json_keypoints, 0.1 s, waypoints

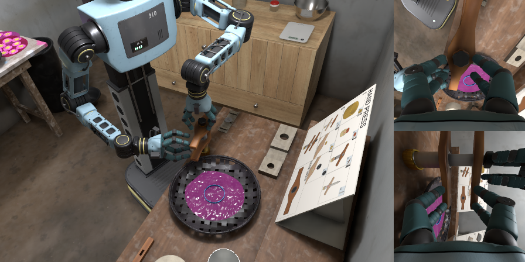R 425 -115 921, 65 75 -10, 7 8 99, 49, tips 19 -33 131, 19 33 131, -19 33 131, -19 -33 131. L 429 -42 985, -2 1 -100, 77 64 -1, 45, tips 19 31 131, 19 -31 131, -19 -30 131, -19 30 131. Base. Camera 1025 -522 1745, -55 42 -72, 67 74 -8
{"right": {"points": [346.4, -205.4, 932.8, 422.5, -118.1, 886.1, 427.1, -112.7, 955.2], "thumb": [18.6, -32.9, 131.4], "index": [18.6, 32.8, 131.1], "middle": [-18.6, 33.2, 130.5], "ring": [-18.6, -33.0, 131.4]}, "left": {"points": [430.8, -43.6, 1104.7, 453.6, -21.3, 984.6, 403.8, -63.2, 984.9], "thumb": [19.1, 30.7, 131.1], "index": [18.6, -30.6, 131.0], "middle": [-18.6, -30.3, 131.0], "ring": [-18.6, 30.0, 130.9]}, "base": [0.0, 0.0, 0.000]}

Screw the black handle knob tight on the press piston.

{"right": {"points": [346.0, -205.0, 932.7, 422.1, -117.6, 886.2, 426.6, -112.4, 955.3], "index": [18.6, 33.3, 130.3], "middle": [-18.6, 32.9, 130.5], "ring": [-18.6, -32.9, 131.5]}, "left": {"points": [431.6, -41.2, 1105.2, 445.7, -26.4, 985.1, 413.1, -53.1, 985.4], "thumb": [18.5, 18.3, 131.1], "index": [18.6, -18.3, 131.1], "middle": [-18.6, -18.0, 131.0], "ring": [-18.6, 17.7, 130.9]}, "base": [0.3, -0.3, 0.001]}
